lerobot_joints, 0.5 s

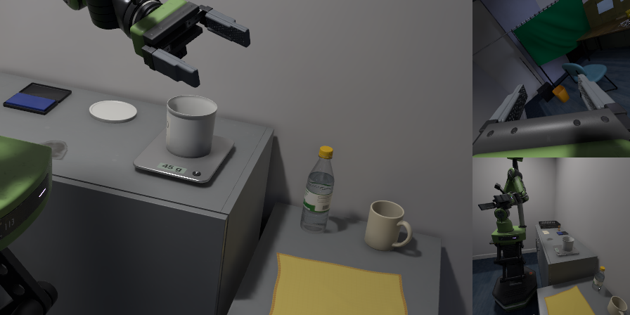R joints -86 23 -43 140 65 -10 -91, 417 56 434, 90 -44 -7, -43 -82 -37, 94. Torso joints 251. Camera 662 -939 808, -18 87 -46, 96 25 11
{"j1.pos": -85.5, "j2.pos": 23.3, "j3.pos": -42.6, "j4.pos": 139.6, "j5.pos": 64.8, "j6.pos": -9.8, "j7.pos": -91.2, "grip.pos": 100, "t1.pos": 251.5}

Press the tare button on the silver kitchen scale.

{"j1.pos": -87.5, "j2.pos": 23.5, "j3.pos": -40.1, "j4.pos": 140.6, "j5.pos": 63.8, "j6.pos": -10.3, "j7.pos": -92.8, "grip.pos": 55, "t1.pos": 251.5}
